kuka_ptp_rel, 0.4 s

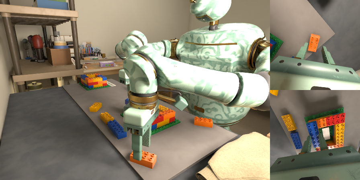R joints 104 16 -80 89 131 -122 23, 538 -36 95, -1 1 -100, -100 -4 1, 24. L joints 92 20 -62 63 114 -130 25, 656 176 55, 0 0 -100, 86 52 0, 48. Torso joints 189. Base. Camera 867 460 323, -53 -79 -30, -83 55 0

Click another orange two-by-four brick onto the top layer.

R: PTP_REL {A1 -0.26, A2 0.10, A3 -0.04, A4 0.22, A5 -0.32, A6 0.18, A7 -0.02}
R: GRIP(0.0)
L: PTP_REL {A1 -0.65, A2 0.74, A3 -0.34, A4 2.06, A5 0.28, A6 0.17, A7 1.20}
L: GRIP(39.2)
